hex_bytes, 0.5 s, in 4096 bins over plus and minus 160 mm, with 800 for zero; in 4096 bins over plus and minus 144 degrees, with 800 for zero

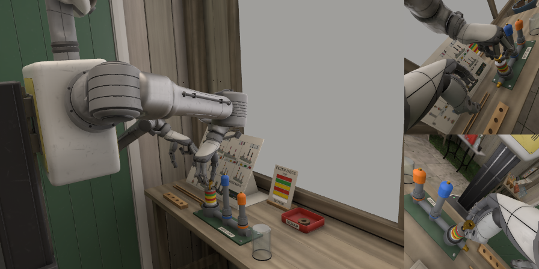R -5 438 1196, 0 100 0, -68 0 -73, 22, tips 16 32 134, 26 70 135, 7 70 135, -11 47 60. L -100 403 1313, 5 100 0, -100 5 -4, 59, tips 12 -13 134, 26 -88 135, 7 -88 136, -11 -44 71. Base. Camera 585, -1 21 98, 100 7 0

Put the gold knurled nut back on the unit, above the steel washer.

8137E985A800800800EE58008008008008008008008008008008008008027FB8018008008006DB800800800800800800800800800800800800800800800
